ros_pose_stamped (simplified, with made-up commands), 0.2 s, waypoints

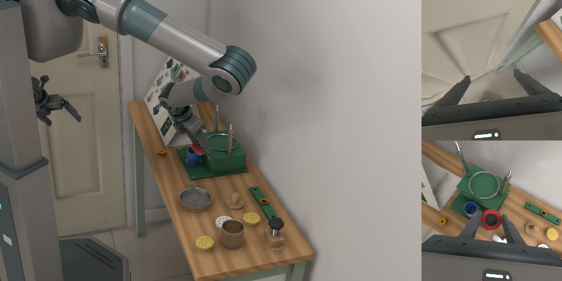R 349 -417 135, 48 -12 -87, -24 -97 0, 58. L 317 284 -11, 58 6 -81, 47 -84 27, 128. Base. Camera -865 -1281 1059, 71 48 -52, 59 -81 5
right_pose: {position: {x: 0.3492, y: -0.4172, z: 0.1346}, orientation: {x: 0.959, y: -0.120, z: 0.256, w: 0.030}}
right_gripper: {position: 0.0583}
left_pose: {position: {x: 0.3167, y: 0.2838, z: -0.0114}, orientation: {x: 0.912, y: 0.274, z: 0.300, w: 0.057}}
left_gripper: {position: 0.1280}
base: {forward: 0.0000, left: 0.0000, turn_left: 0.000}

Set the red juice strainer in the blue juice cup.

right_pose: {position: {x: 0.3692, y: -0.3635, z: 0.1316}, orientation: {x: 0.948, y: -0.180, z: 0.259, w: 0.047}}
right_gripper: {position: 0.0543}
left_pose: {position: {x: 0.3170, y: 0.2838, z: -0.0116}, orientation: {x: 0.912, y: 0.274, z: 0.300, w: 0.057}}
